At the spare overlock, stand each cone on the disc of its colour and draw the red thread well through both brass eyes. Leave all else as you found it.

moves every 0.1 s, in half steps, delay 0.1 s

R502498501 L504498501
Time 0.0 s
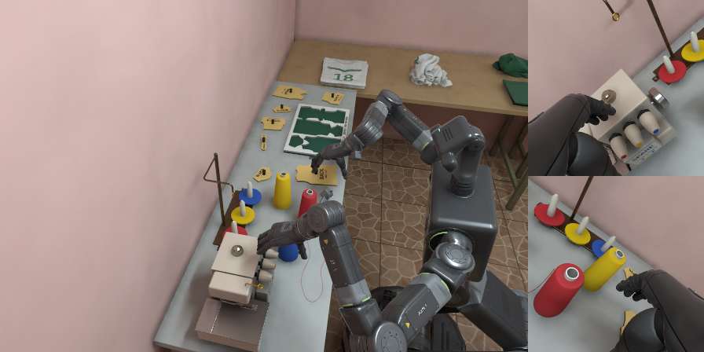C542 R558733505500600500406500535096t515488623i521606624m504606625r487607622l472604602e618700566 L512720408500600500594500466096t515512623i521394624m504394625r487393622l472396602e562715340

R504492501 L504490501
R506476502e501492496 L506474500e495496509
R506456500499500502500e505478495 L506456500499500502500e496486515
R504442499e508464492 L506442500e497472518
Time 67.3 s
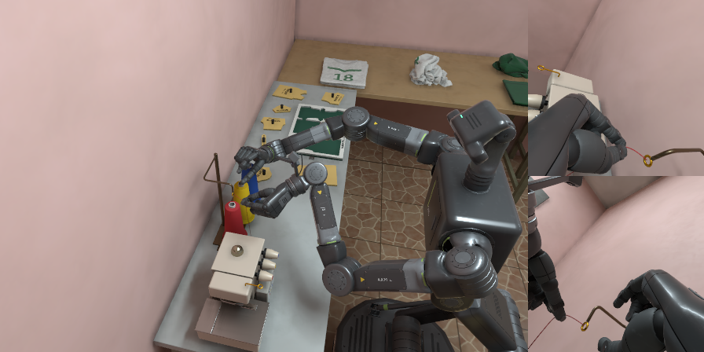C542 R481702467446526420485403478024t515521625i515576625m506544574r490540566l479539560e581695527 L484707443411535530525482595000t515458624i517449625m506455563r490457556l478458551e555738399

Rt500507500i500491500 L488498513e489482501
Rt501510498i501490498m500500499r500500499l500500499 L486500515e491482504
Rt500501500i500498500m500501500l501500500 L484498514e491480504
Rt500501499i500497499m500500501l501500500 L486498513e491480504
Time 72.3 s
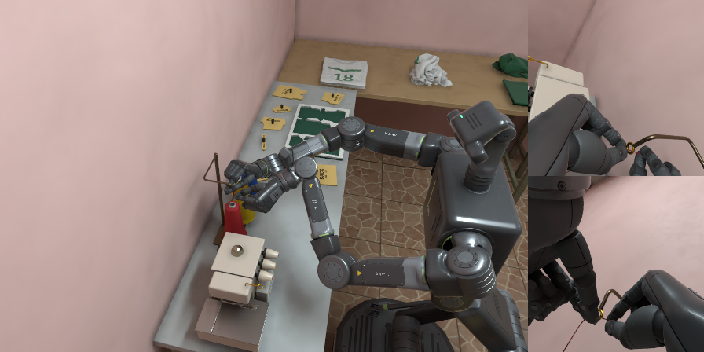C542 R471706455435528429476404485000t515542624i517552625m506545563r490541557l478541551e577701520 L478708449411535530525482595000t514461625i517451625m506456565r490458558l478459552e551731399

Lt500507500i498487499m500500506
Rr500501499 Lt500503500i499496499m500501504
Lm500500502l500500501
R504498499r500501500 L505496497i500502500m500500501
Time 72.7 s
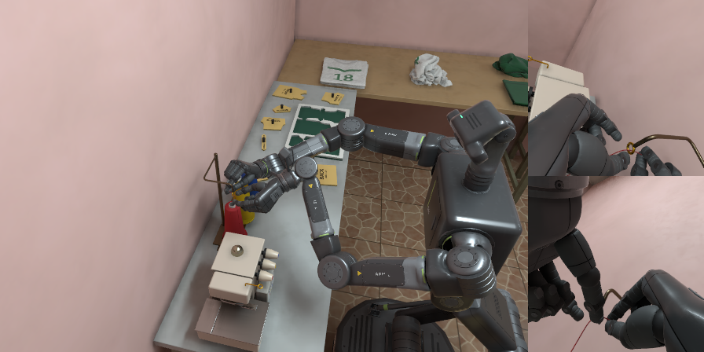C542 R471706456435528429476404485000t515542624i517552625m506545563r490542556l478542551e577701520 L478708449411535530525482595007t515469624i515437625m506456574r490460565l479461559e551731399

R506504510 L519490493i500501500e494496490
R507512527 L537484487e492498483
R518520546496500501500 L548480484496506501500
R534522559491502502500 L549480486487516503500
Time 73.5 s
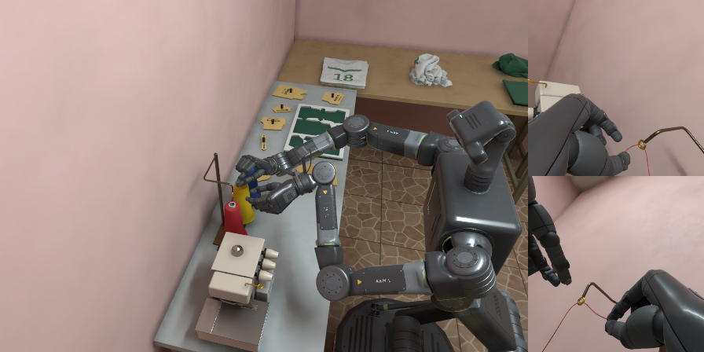C542 R480712471434520428478403494000t515542624i517552625m506545563r490543556l478542551e586707532 L489704447417538540543499590006t515468624i515438625m506457575r490460566l479461559e549733389

R593530532479502507500 L505498512448560509500e486484415
R596532520479502507500 L505496512450560509500e487478420
R598536514482502505500 L505496514447560511500e488472422
R592532511482502505500 L506494516450560509500e488464428
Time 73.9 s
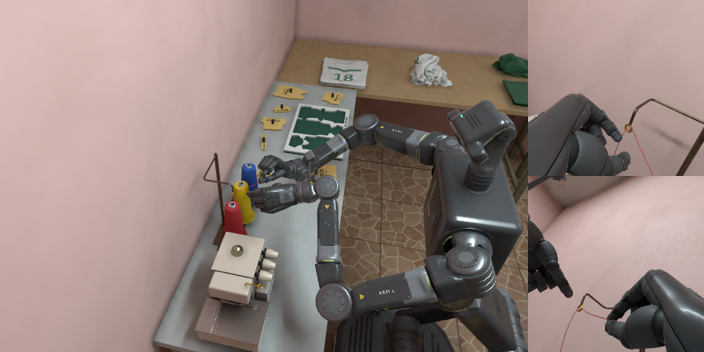C542 R499718479432507427482402508000t515542624i517552625m506545563r490543556l478542551e599714544 L491704451434551555574531560006t515468624i515438625m506457575r490460566l479461559e546730373

R586530513484502506500 L506494516450560509500e489454435
R579530515486500505500 L504496516448560509500
R561522519 L504494516448560509500
R547516519 L505494518450560509500
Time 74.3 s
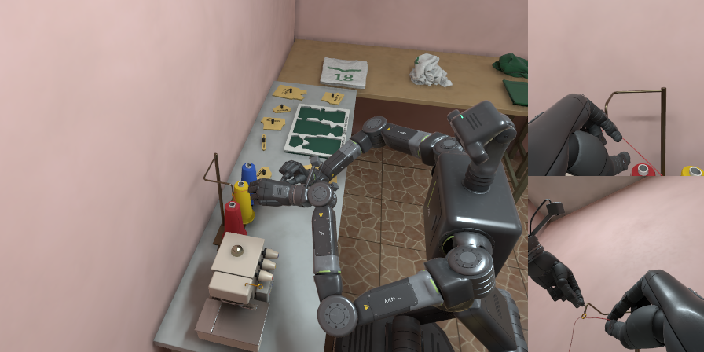C542 R516724482430496429486403519000t515542624i517552625m506545563r490543556l478542551e611720549 L492705454453568556586550511006t515468624i515438625m506457575r490460566l479461559e543721360

R536512520 L505494520449560511500
R530510519 L505494520448560509500
R525508515 L505494520448560509500
R521506514 L506494522448560509500
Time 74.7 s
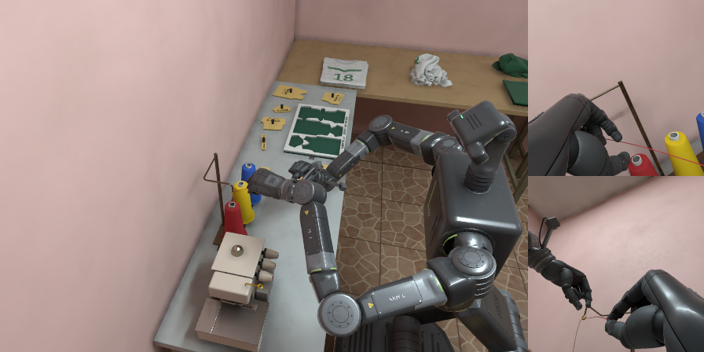C542 R524727487431495428486403520000t515542624i517552625m506545563r490543556l478542551e617721552 L494705458469584544577549459006t515468624i515438625m506457575r490460566l479461559e541709355

R516506509 L509496521454554510500
R514504508 L508496517461546508500
L506498508476528504500
hold
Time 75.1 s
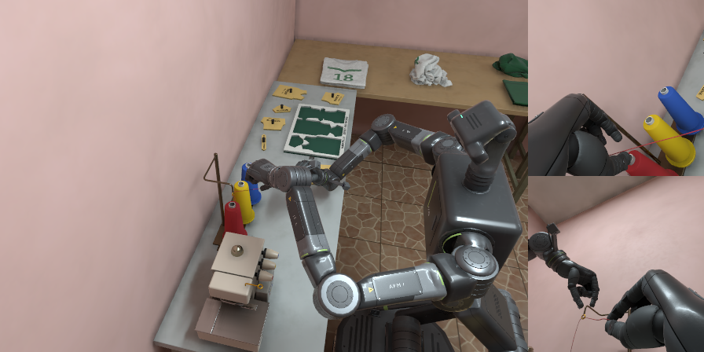C542 R527729489431495428486403520000t515542624i517552625m506545563r490543556l478542551e620720554 L495705461477594525551533421006t515468624i515438625m506457575r490460566l479461559e539698360

hold
L501498496
hold
hold
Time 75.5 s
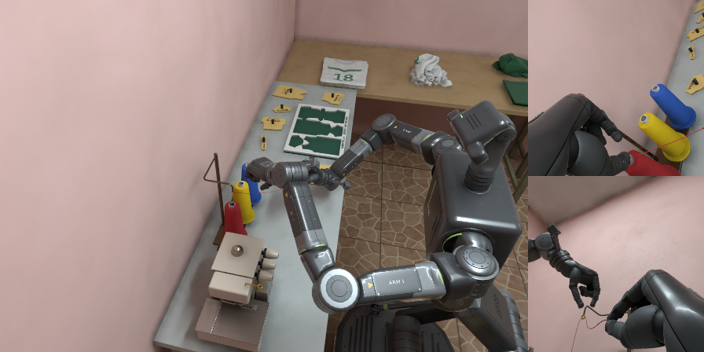C542 R527729489431495428486403520000t515542624i517552625m506545563r490543556l478542551e620720554 L495705462478595522547530417006t515468624i515438625m506457575r490460566l479461559e539697362

hold
L502502499
L501520504e500506500
L499542510e501518502
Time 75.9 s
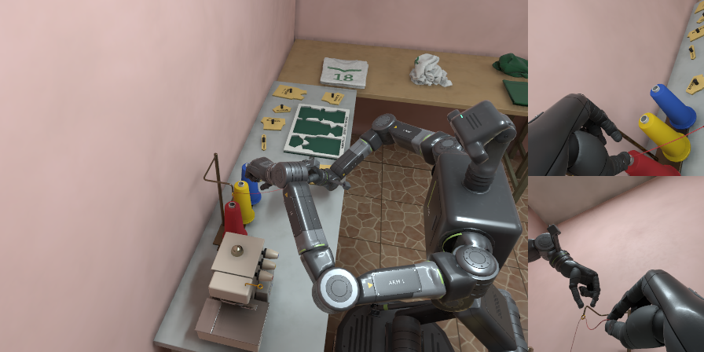C542 R527729489431495428486403520000t515542624i517552625m506545563r490543556l478542551e620720554 L495705462478595522547530417006t515468624i515438625m506457575r490460566l479461559e539697362

L498556514e501526504
L498554514
R502500499 L495546509
L495530505
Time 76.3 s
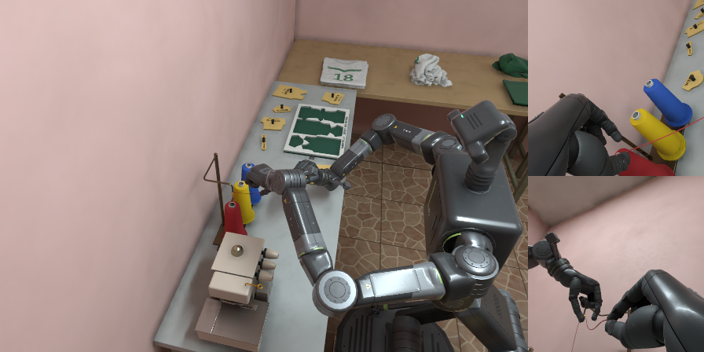C542 R527729489431495428486403520000t515542624i517552625m506545563r490543556l478542551e620720554 L495715465478595522547530417006t515468624i515438625m506457575r490460566l479461559e539701362

L498516501
hold
hold
Lt500497500i500503500
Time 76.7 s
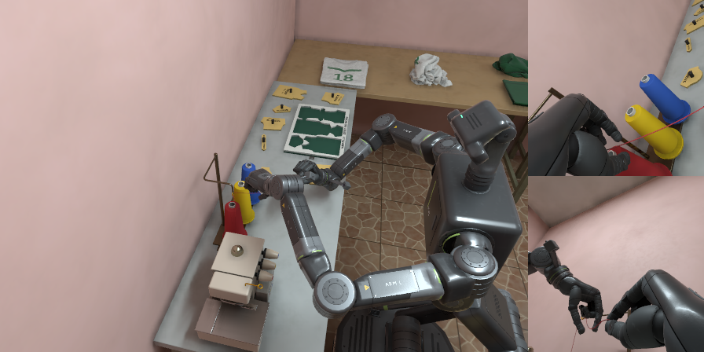C542 R527729490431495428486403520000t515542624i517552625m506545563r490543556l478542551e620720554 L494720466478595522547530417006t515468624i515438625m506457575r490460566l479461559e539704363

Lt500495500i501505500
hold
Lt500495500i501505500
Lt500496500i500505500
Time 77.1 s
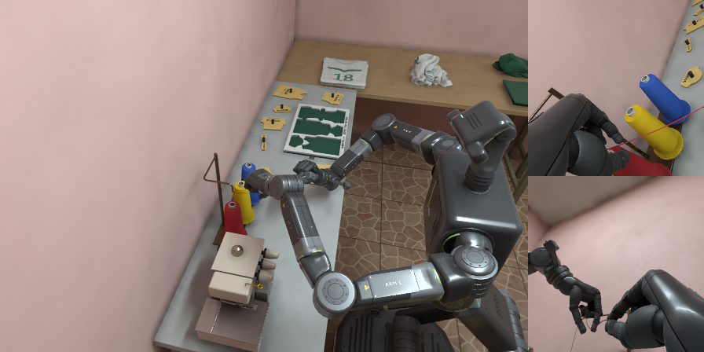C542 R527729490431495428486403520000t515542624i517552625m506545563r490543556l478542551e620720554 L494720466478595522547530417000t515465624i516442626m506457575r490460566l479461559e539704363

Lt500496500i500505500
Lt500495500i501505500
Lt500498500i501503500
Lt500494498i501507498m500500498r500500499l500500499
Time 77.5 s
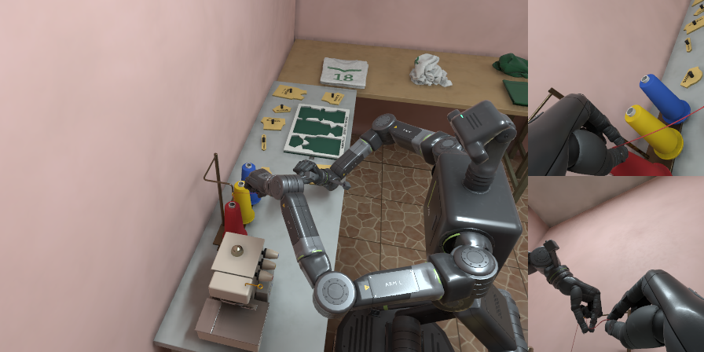C542 R527729490431495428486403520000t515542624i517552625m506545563r490543556l478542551e620720554 L494720466478595522547530417000t515460625i516447626m506457575r490460566l479461559e539704363

Lt501490496i502511496m500500497r500500497l501500497
Lm500500497
Lm500500497r500500497
Lm500500497r500500497l501500497
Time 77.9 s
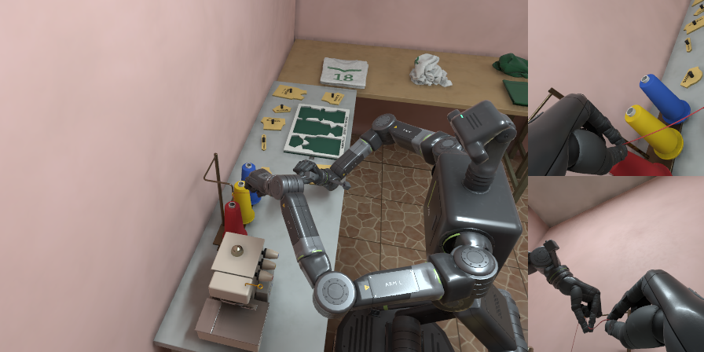C542 R527729490431495428486403520000t515542624i517552625m506545563r490543556l478542551e620720554 L494720466478595522547530417000t515459624i518449625m506456572r490460563l479461557e539704363

Lm500500497
R506498502 Lm500500497r500500497
R511500505 Lm500500497r500500497l500500498
R513500506 Lm500500497
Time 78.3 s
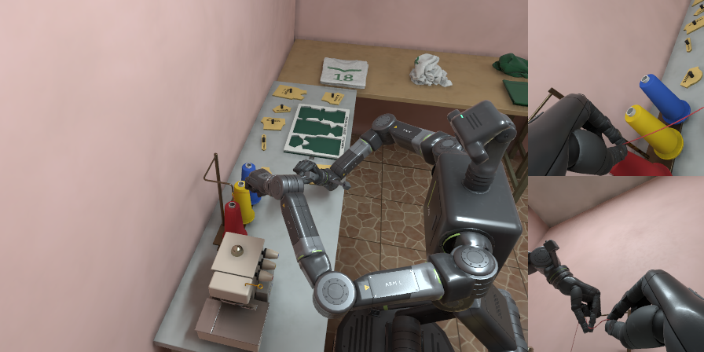C542 R528729490431495428486403520000t515542624i517552625m506545563r490543556l478542551e621720554 L494720466478595522547530417000t515458624i518449626m506456568r491460560l480461554e539704363

R512500503 Lm500500497r499499498l500499498
R508500502 Lm500500497
Ll500499499
Lm500499498r500499499l500499499
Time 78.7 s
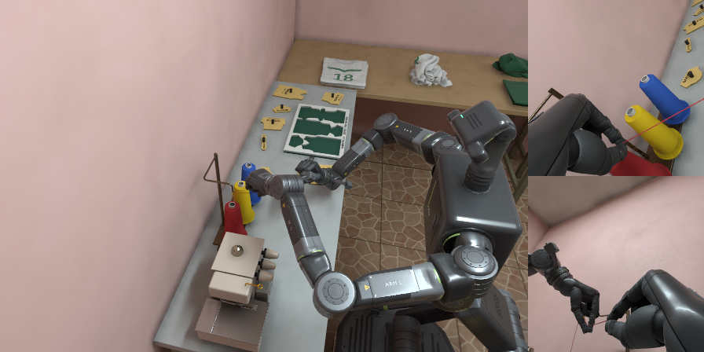C542 R530729491431495428486403520000t515542624i517552625m506545563r490543556l478542551e622720555 L494720466478595522547530417000t515458624i518449626m506456565r490460558l479460552e539704363

hold
Lr500499499l500499499
Lr500499499l500499499
hold
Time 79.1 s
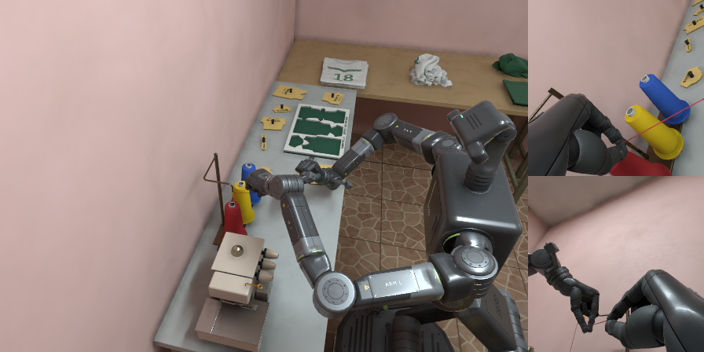C542 R530730491431495428486403520000t515542624i517552625m506545563r490543556l478542551e622720555 L494720466478595522547530417000t515458624i518449626m506455563r490459557l478459551e539704363

Lr500498499
hold
hold
hold
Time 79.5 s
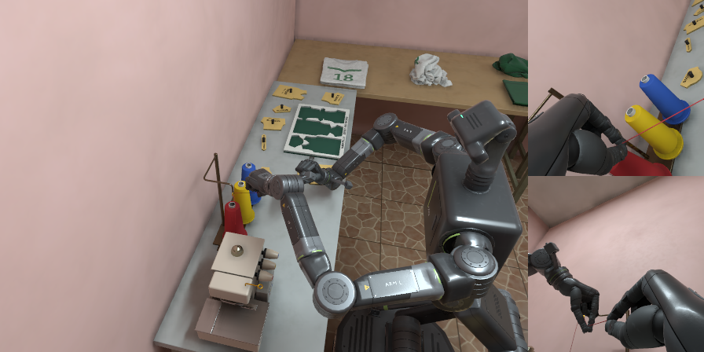C542 R530730491431495428486403520000t515542624i517552625m506545563r490543556l478542551e622720555 L494720466478595522547530417000t515458624i518449626m506455563r490457556l478458551e539704363

hold
R494492467 L502470471496506505500
R487484434e467510483 L505440445493512511500
R479478401e451516474 L508410424489516516500
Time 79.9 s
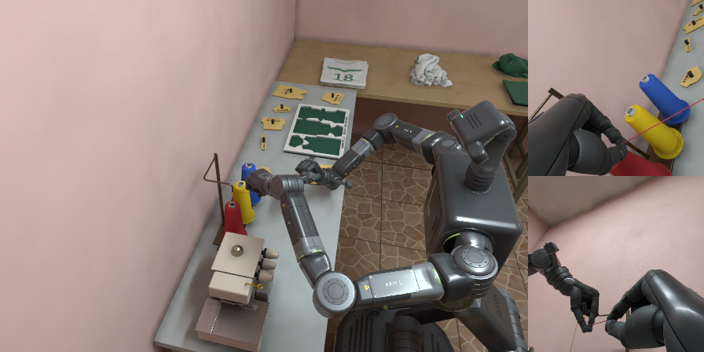C542 R529729490431495428486403520000t515542624i517552625m506545563r490543556l478542551e622720554 L494719465477595521546530416000t515458624i518449626m506455563r490457556l478458551e539703362

R478476392500500500500e449526467 L516408419489518516500
R480480397e469560461 L519412429490518514500
R482480412499500498500e499594450 L521422439491516512500
R484484423499498496500e514612440 L521432448489514511500
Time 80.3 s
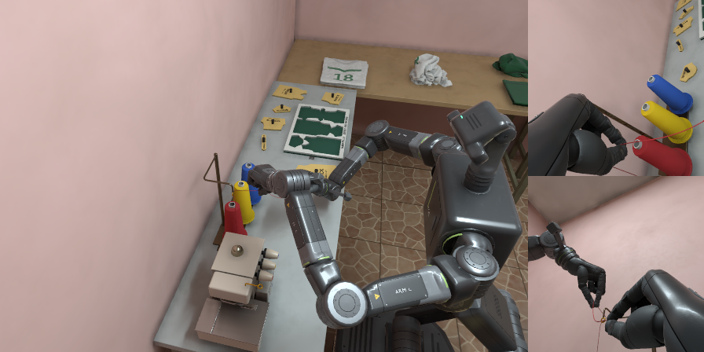C542 R524725469431495428486403520000t515542624i517552625m506545563r490543556l478542551e613727548 L496701449469593518533528410000t515458624i518449626m506455563r490457556l478458551e541694351

R478480413498496491500e508618417 L524426442488516515500
R472476397498494483500e497616396 L529424433487520517500
R468472383497492474500e490608371 L531426424487522517500
R466472383497490466500e485596351 L528438421487522517500
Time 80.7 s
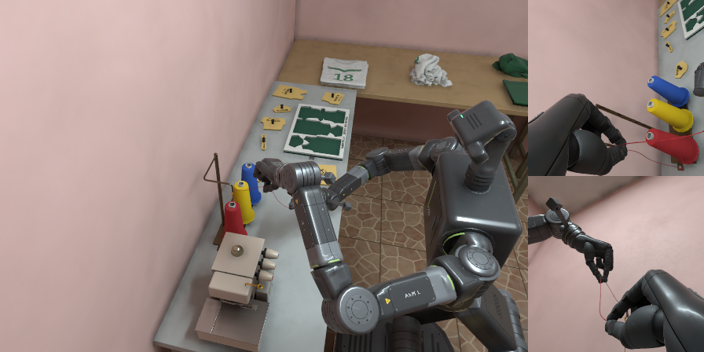C542 R520722452433499426479404521000t515542624i517552625m506545563r490543556l478542551e614749533 L500687438462591515520524405000t515458624i518449626m506455563r490457556l478458551e543687344

R464472382496486460500 L522448419487522517500
R463472386497482451500e474558315 L516456417485522519500
R462474390494480445500e462524328 L509464415485522519500
R457476393494482440500e445490359 L501470413485520517500
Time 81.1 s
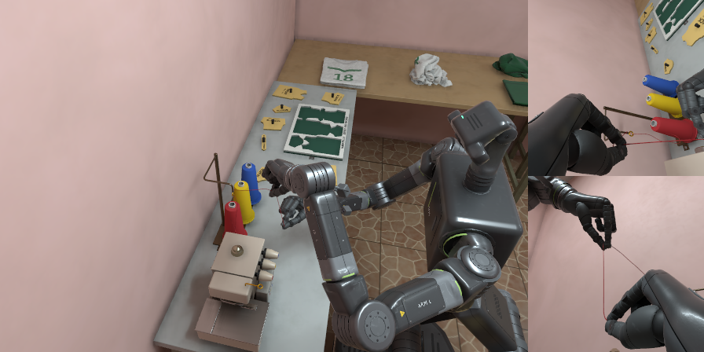C542 R513717428442514419453414519000t515542624i517552625m506545563r490543556l478542551e610765501 L504676421453587513502516401000t515458624i518449626m506455563r490457556l478458551e548684335

R456476395494482440500e427458401 L495474412487520517500
R458474397494480440500e416436436 L491476412487520517500
R464476405494482446500e415426462 L487478418488518515500
R471480417496484453500e423424479 L485482425490516514500
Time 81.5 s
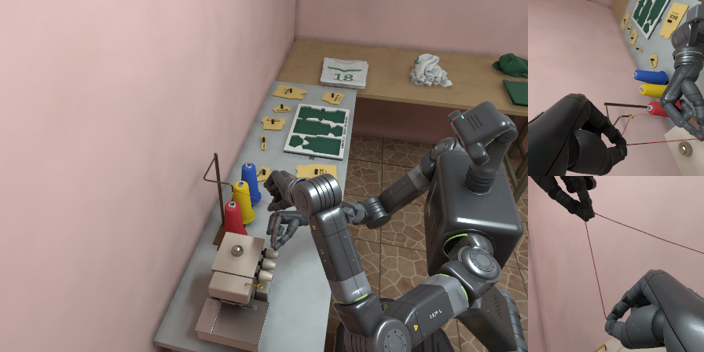C542 R505713406463529412421441514000t515542624i517552625m506545563r490543556l478542551e597759479 L503671403444582513486506401000t515458624i518449626m506455563r490457556l478458551e553684327

R483488450498490470500e451448491 L490488454494510509500
hold
R500498500
L505496505
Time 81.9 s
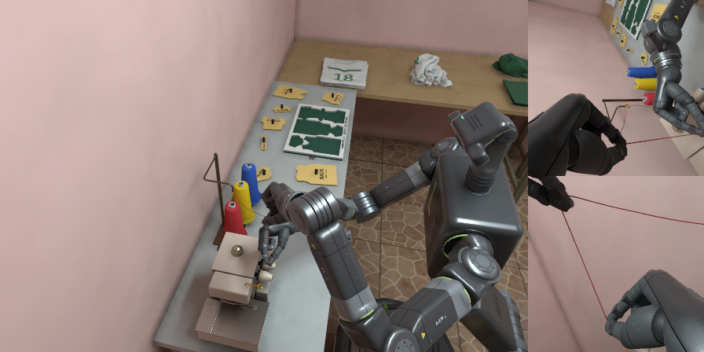C542 R501711394478534409409460508000t515542624i517552625m506545563r490543556l478542551e586748477 L500669392440579514479501402000t515458624i518449626m506455563r490457556l478458551e555684324

hold
hold
hold
R503498503 L503498503
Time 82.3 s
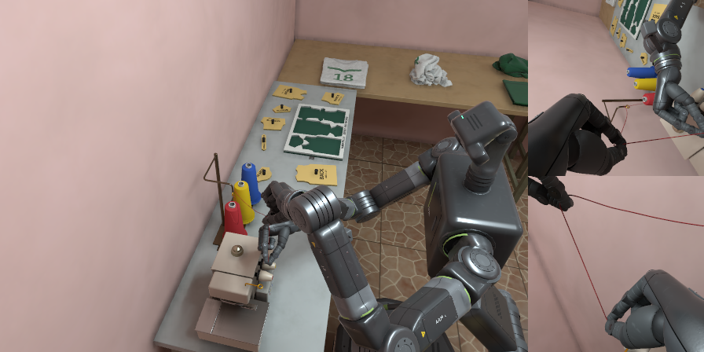C542 R501711394477534409409460508000t515542624i517552625m506545563r490543556l478542551e586748477 L500668392440579513479500402000t515458624i518449626m506455563r490457556l478458551e555684324

R503498505
hold
hold
hold
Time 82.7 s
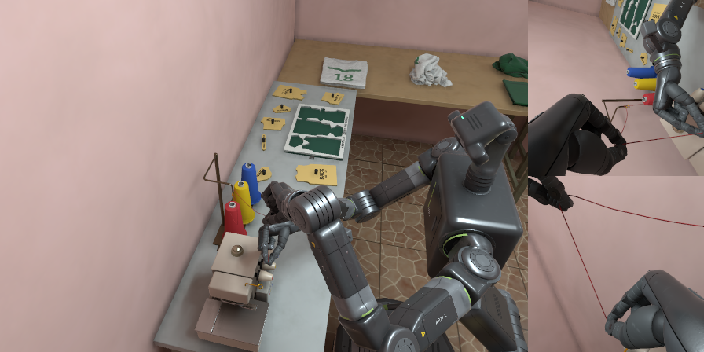C542 R501711394477534409409460508000t515542624i517552625m506545563r490543556l478542551e586748477 L500668393440579513479500402000t515458624i518449626m506455563r490457556l478458551e555684324

hold
hold
Rt501507498i501493498m500500501l500500501
Rt501500499i500500499m500498503r500499502l501498502
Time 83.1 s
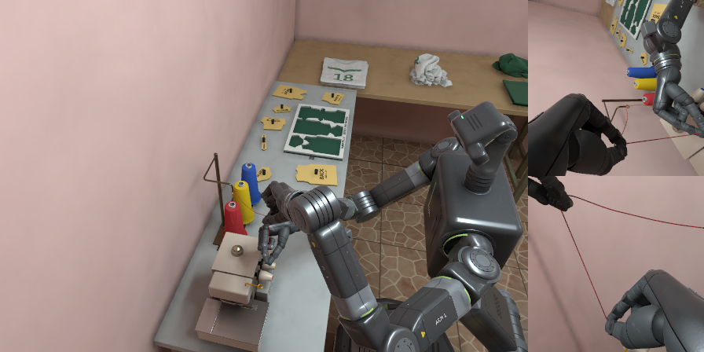C542 R501711394477534409409460508000t515542624i517552625m506545563r490543556l478542551e586748477 L500669393440579513479500402000t515458624i518449626m506455563r490457556l478458551e555684324

Rt500492500i499507500m500500506r500499505l501498505
Rt500490500i499510500m500499506r500498506l501498508
Rt500490500i499510500m500500505
Rt500495500i499505500m500500502
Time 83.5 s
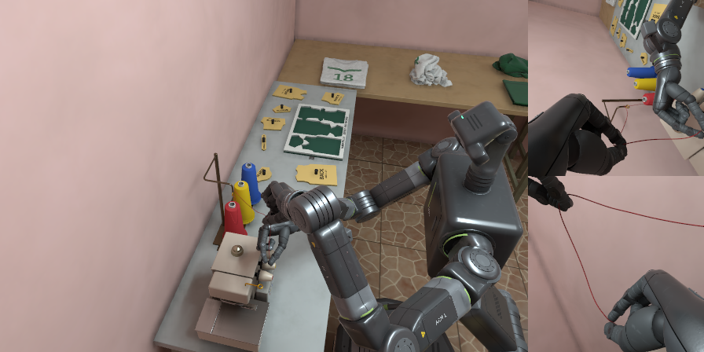C542 R501711394477534409409460508000t515537624i516557625m506544568r490542560l479539555e586748477 L500668393440579513479500402000t515458624i518449626m506455563r490457556l478458551e555684324

Rm500500502r500500502
Rm500500502r500500502
R506494510r500500502
R510490525m500500502r500500502e494494536
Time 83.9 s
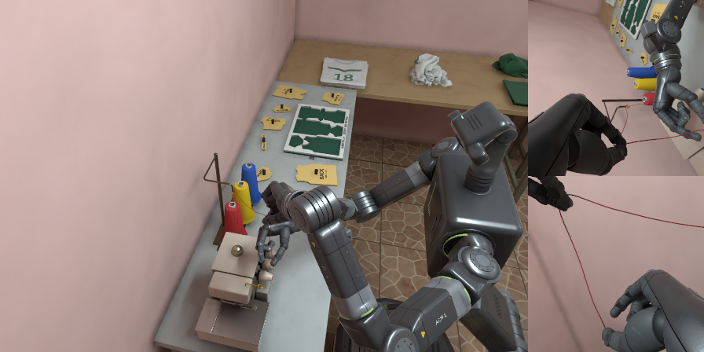C542 R501711394477534409409460508006t515532624i515562625m507544572r490541564l479539559e586748477 L500668393440579513479500402000t515458624i518449626m506455563r490457556l478458551e555684324

R513500543m500500502e495494565
R516520556r500499501e505500582
R517538559r500499501e517512573
R515544552
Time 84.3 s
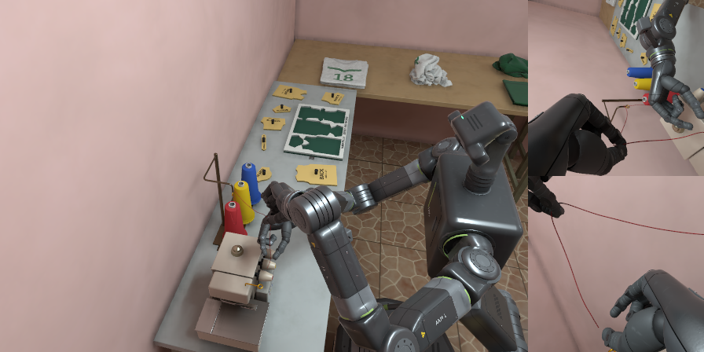C542 R502712401477534409409460508006t515532624i515562625m507543574r490541565l479539559e586748488 L500669393440579513479500402000t515458624i518449626m506455563r490457556l478458551e555684324

R513536537
R508518517
hold
R502498501
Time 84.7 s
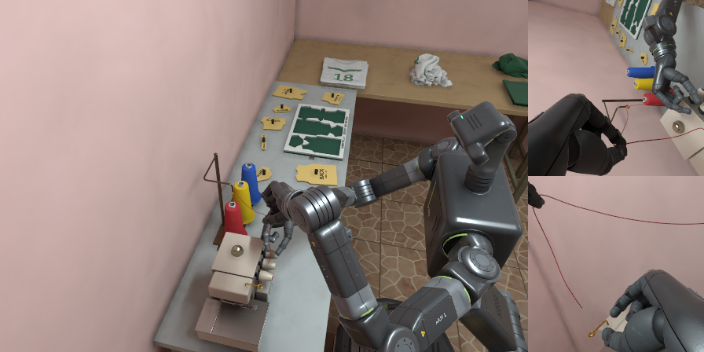C542 R505720409477534409409460508006t515532624i515562625m507543574r490540566l479539559e590751496 L500668393440579513479500402000t515458624i518449626m506455563r490457556l478458551e555684324

hold
hold
hold
R503496503
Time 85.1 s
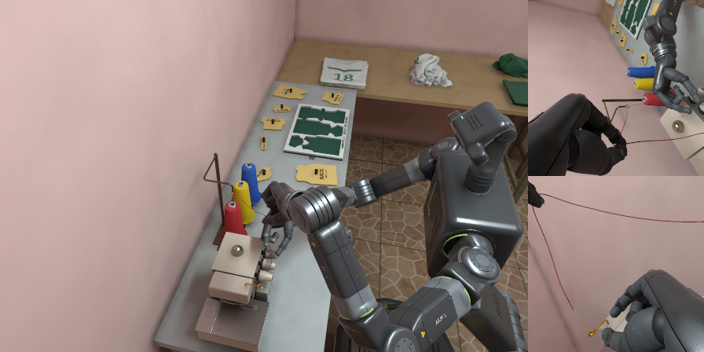C542 R504720409477534409409460508006t515532624i515562625m507543574r490540566l479539559e590751496 L500668393440579513479500402000t515458624i518449626m506455563r490457556l478458551e555684324

hold
hold
hold
R501498502
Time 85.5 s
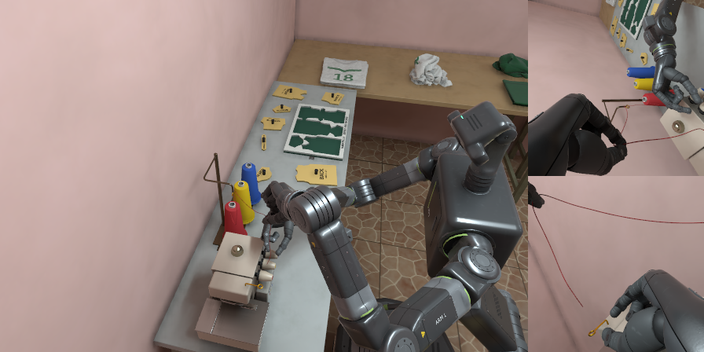C542 R505719409477534409409460508006t515532624i515562625m507543574r490540566l479539559e590751497 L500668393440579513479500402000t515458624i518449626m506455563r490457556l478458551e555684324

hold
hold
hold
hold
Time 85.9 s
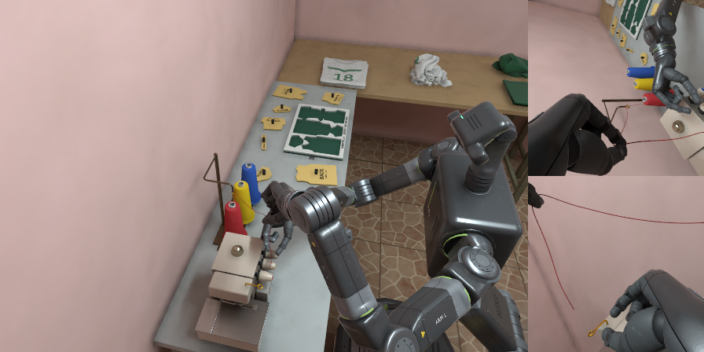C542 R504720409477534409409460508006t515532624i515562625m507543574r490540566l479539559e590751497 L500668393440579513479500402000t515458624i518449626m506455563r490457556l478458551e555684324

hold
hold
hold
hold
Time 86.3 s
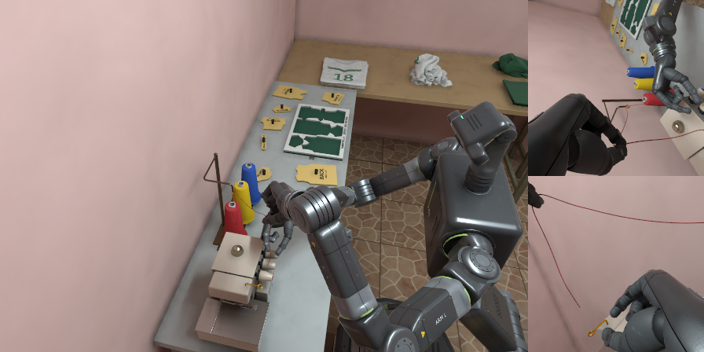C542 R504720409477534409409460508006t515532624i515562625m507543574r490540566l479539559e590751497 L500668393440579513479500402000t515458624i518449626m506455563r490457556l478458551e555684324

hold
hold
hold
hold
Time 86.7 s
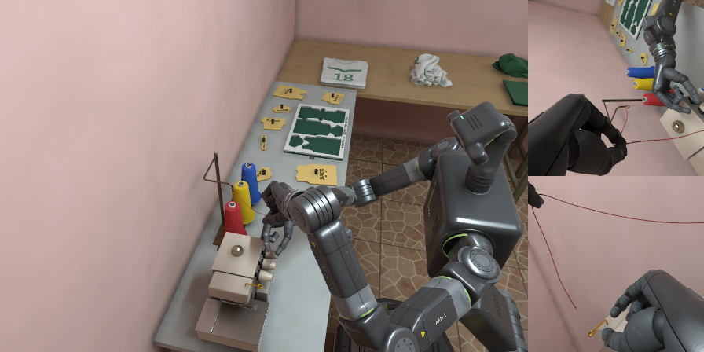C542 R504720409477534409409460508006t515532624i515562625m507543574r490540566l479539559e590751497 L500668393440579513479500402000t515458624i518449626m506455563r490457556l478458551e555684324

hold
hold
hold
hold
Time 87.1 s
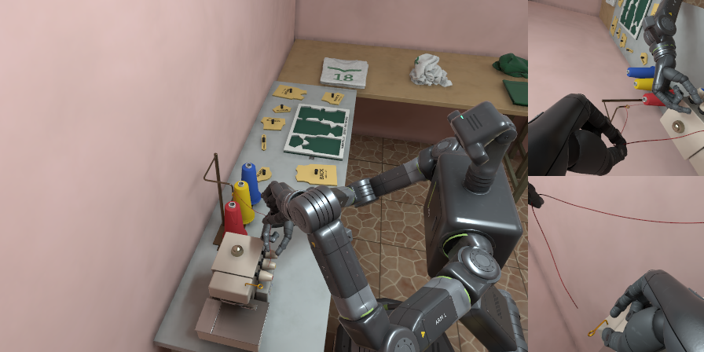C542 R504720409477534409409460508006t515532624i515562625m507543574r490540566l479539559e590751497 L500668393440579513479500402000t515458624i518449626m506455563r490457556l478458551e555684324

hold
hold
hold
hold
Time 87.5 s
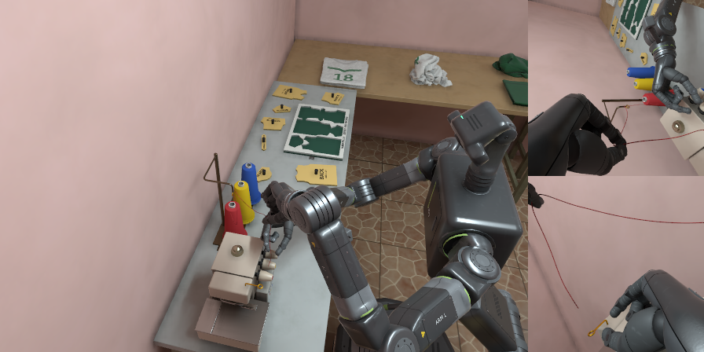C542 R504720409477534409409460508006t515532624i515562625m507543574r490540566l479539559e590751497 L500668393440579513479500402000t515458624i518449626m506455563r490457556l478458551e555684324

hold
hold
hold
hold
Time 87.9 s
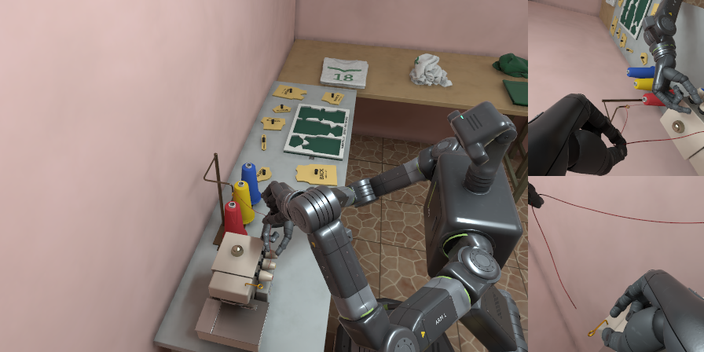C542 R504720409477534409409460508006t515532624i515562625m507543574r490540566l479539559e590751497 L500668393440579513479500402000t515458624i518449626m506455563r490457556l478458551e555684324

hold
hold
hold
hold
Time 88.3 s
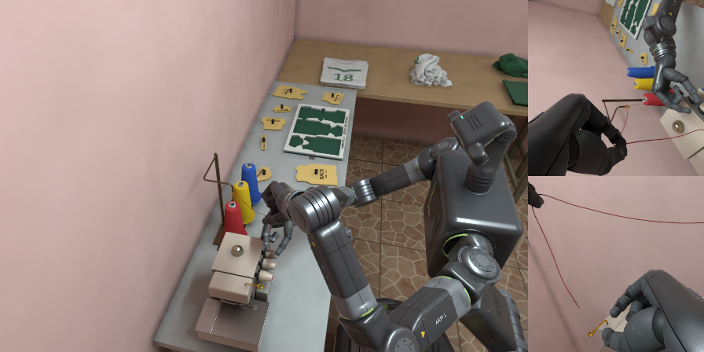C542 R504720409477534409409460508006t515532624i515562625m507543574r490540566l479539559e590751497 L500668393440579513479500402000t515458624i518449626m506455563r490457556l478458551e555684324

hold
L500498500
L495500496
L489512493
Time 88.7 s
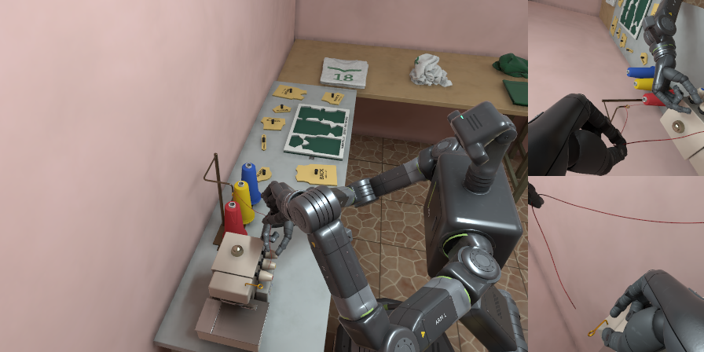C542 R504720409477534409409460508006t515532624i515562625m507543574r490540566l479539559e590751497 L500668393440579513479500402000t515458624i518449626m506455563r490457556l478458551e555684324

L488526491
L489540489
L489546489
L490544491
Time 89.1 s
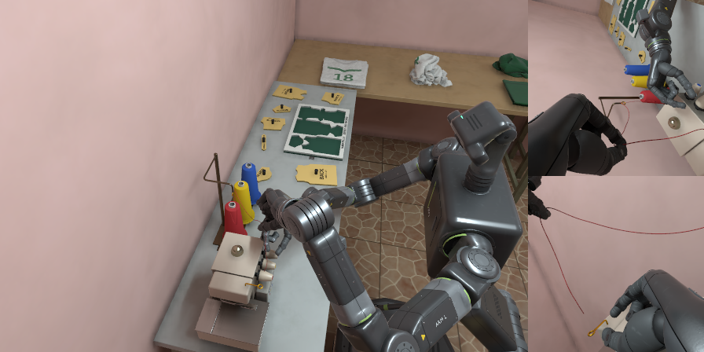C542 R504720409477534409409460508006t515532624i515562625m507543574r490540566l479539559e590751497 L497674391440579513479500402000t515458624i518449626m506455563r490457556l478458551e556687322

L493540494
L497530497
L500522500
L502516501
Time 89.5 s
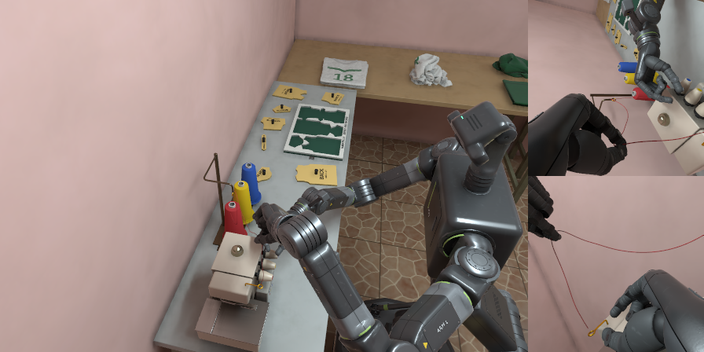C542 R504720409477534409409460508006t515532624i515562625m507543574r490540566l479539559e590751497 L495682389440579513479500402000t515458624i518449626m506455563r490457556l478458551e558691319

L502518501
L498524499e509506490
L494534498
L494552498500506500500
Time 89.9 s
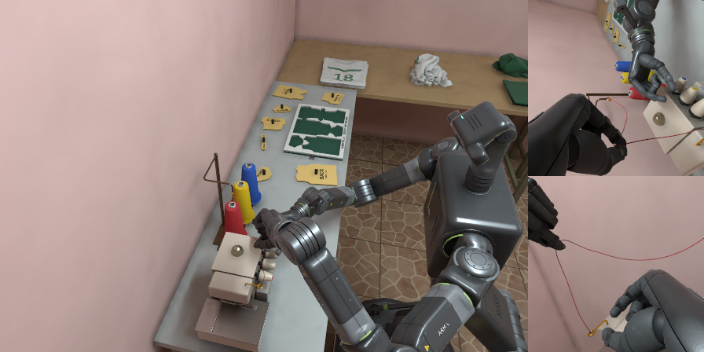C542 R504719409477534409409460508006t515532624i515562625m507543574r490540566l479539559e590751497 L495687388440579513479500402000t515458624i518449626m506455563r490457556l478458551e559693318

L497570497500516500500
L499582496500534500500
L500588492500550500500
L500588492500560500500
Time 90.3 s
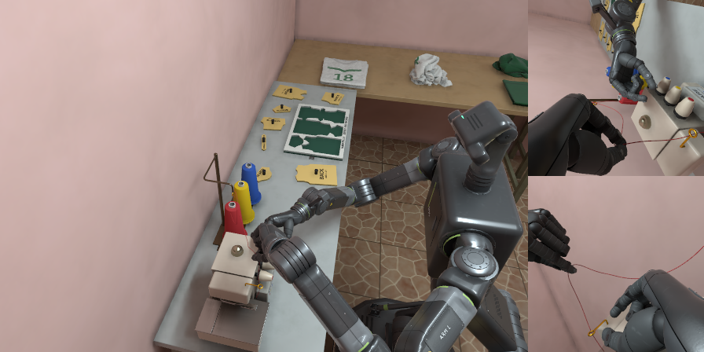C542 R504720409477534409409460508006t515532624i515562625m507543574r490540566l479539559e590751497 L493700388442579520468500405000t515458624i518449626m506455563r490457556l478458551e562699315

L502586492500562500500
R503496503 L502578494500556500500e481528526
L501564496500546500500e481518526
L502538499499528502500
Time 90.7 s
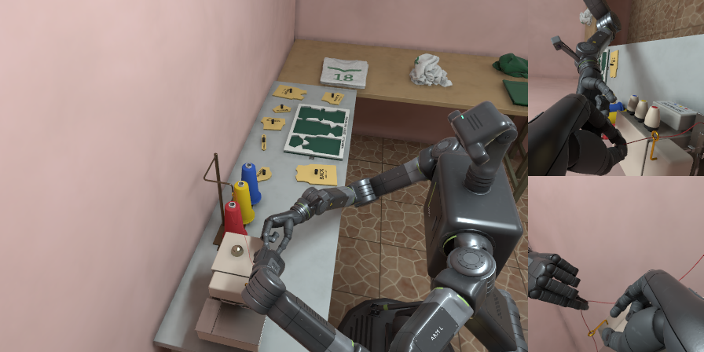C542 R504720409477534409409460508006t515532624i515562625m507543574r490540566l479539559e590751497 L494718387454579542433501426000t515458624i518449626m506455563r490457556l478458551e559706319

L504512501499512502500
L504498501
L502496501498500499500
hold
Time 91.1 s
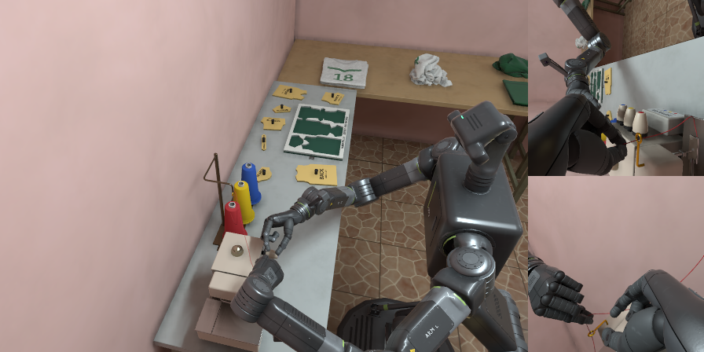C542 R504719409477534409409460508006t515532624i515562625m507543574r490540566l479539559e590751497 L494723387460578547424500435000t515458624i518449626m506455563r490457556l478458551e558707321

hold
hold
hold
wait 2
Lt501493498i500508497m500500501r500500501l500500501
